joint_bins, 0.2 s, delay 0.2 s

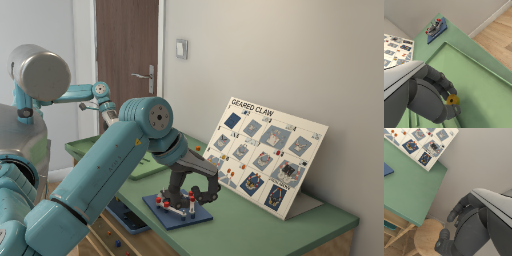R joints 139 83 -81 113 95 -90 23, 490 -392 208, 0 0 -100, 99 15 0, 8, tips 18 30 107, 18 63 108, 6 43 74. L joints 103 100 -78 108 124 -75 -58, 426 427 44, 0 0 -100, -43 90 0, 16, tips 15 -30 124, 24 -60 125, 7 -62 125. Torso joints 109. Base. Camera 272 -1008 574, 30 90 -30, 95 -30 5

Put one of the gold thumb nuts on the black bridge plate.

128 128 128 128 128 128 128 21 128 128 128 128 128 128 128 128 128 130 126 134 126 129 121 132 2 128 128 128 128 128 128 128 128 128 128 128 128 128
